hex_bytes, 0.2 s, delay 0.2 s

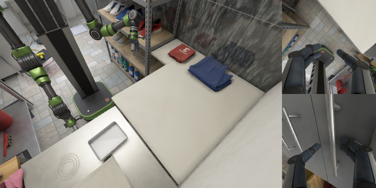R -452 928 284, 53 48 -70, 29 -88 -38, 50, tips 0 -32 145, 12 35 147, -12 36 147. L -60 655 853, 3 99 -16, -23 -15 -96, 40, tips 0 29 145, 12 -28 147, -12 -28 146. Base. Camera 1710, -2 82 57, 100 2 0

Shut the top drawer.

8008027AB8008008008208008008008007F37FA8007D97FF800800800800800800AF5800800800800800800800800800800800800
